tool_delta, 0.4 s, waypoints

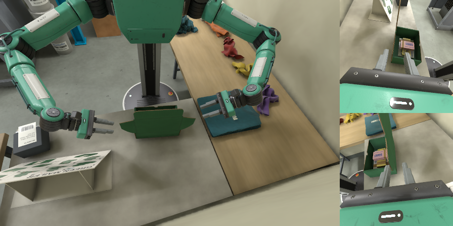R -206 653 308, 86 50 12, 13 1 -99, 29. L 205 616 387, -86 50 -12, -13 1 99, 38. Base. Camera 863, 7 85 51, 100 -8 0

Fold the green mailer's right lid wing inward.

R507501516499500501500 L500497534499500500496 B500500500
